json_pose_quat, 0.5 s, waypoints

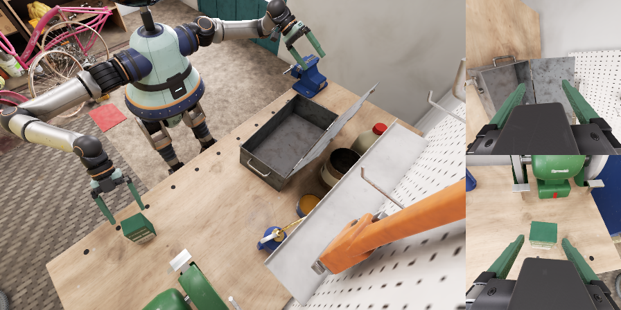R 490 -441 149, 62 -15 -77, -22 -97 0, 80. L 529 377 317, 84 8 -53, 53 5 85, 78. Camera 889 -358 838, -41 37 -84, 68 74 -1
{"right": {"position": [0.490, -0.441, 0.149], "rotation": [0.041, 0.934, -0.106, 0.339], "gripper": 0.080}, "left": {"position": [0.529, 0.377, 0.317], "rotation": [0.326, 0.590, 0.647, 0.356], "gripper": 0.078}}

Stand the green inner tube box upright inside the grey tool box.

{"right": {"position": [0.539, -0.451, 0.093]}, "left": {"position": [0.529, 0.377, 0.316]}}
